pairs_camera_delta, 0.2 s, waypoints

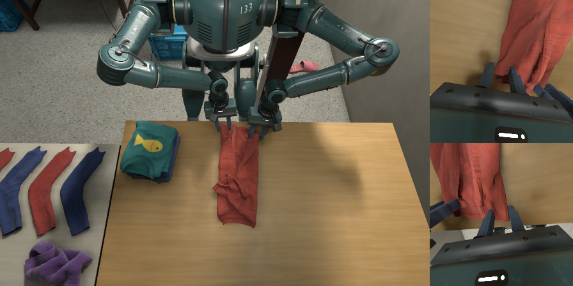R 34 -60 960, 14 64 76, -99 9 11, 31. L 155 -28 947, -17 64 75, -99 -10 -13, 33. Base. Camera 859, 2 -43 -90

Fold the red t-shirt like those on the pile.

R: position x=+0 y=+3 z=+5 | L: position x=+0 y=+3 z=+5 | base forward=+0 left=+0 turn_left=+0.0
